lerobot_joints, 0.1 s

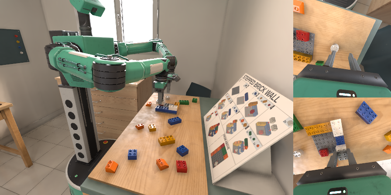R joints 86 26 -92 103 -95 87 80, 543 -47 81, 0 0 -100, -4 -100 0, 31. L joints 98 42 -109 108 91 -75 70, 552 185 73, 0 0 -100, -8 100 0, 44. Torso joints 629. Base. Camera 690 -795 406, -28 89 -37, 96 30 -1
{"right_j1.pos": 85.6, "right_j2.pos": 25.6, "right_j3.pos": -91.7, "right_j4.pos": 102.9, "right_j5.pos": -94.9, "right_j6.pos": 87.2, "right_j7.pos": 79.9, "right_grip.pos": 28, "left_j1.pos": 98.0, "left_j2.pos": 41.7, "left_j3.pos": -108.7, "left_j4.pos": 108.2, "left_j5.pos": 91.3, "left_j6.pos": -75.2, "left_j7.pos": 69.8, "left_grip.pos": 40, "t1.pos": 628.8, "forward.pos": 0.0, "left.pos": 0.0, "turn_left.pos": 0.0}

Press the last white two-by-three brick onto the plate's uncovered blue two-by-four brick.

{"right_j1.pos": 84.5, "right_j2.pos": 25.3, "right_j3.pos": -92.4, "right_j4.pos": 103.1, "right_j5.pos": -96.1, "right_j6.pos": 86.2, "right_j7.pos": 80.5, "right_grip.pos": 19, "left_j1.pos": 98.0, "left_j2.pos": 41.7, "left_j3.pos": -108.7, "left_j4.pos": 108.3, "left_j5.pos": 91.3, "left_j6.pos": -75.1, "left_j7.pos": 69.8, "left_grip.pos": 40, "t1.pos": 628.8, "forward.pos": -0.1, "left.pos": -0.1, "turn_left.pos": 0.0}
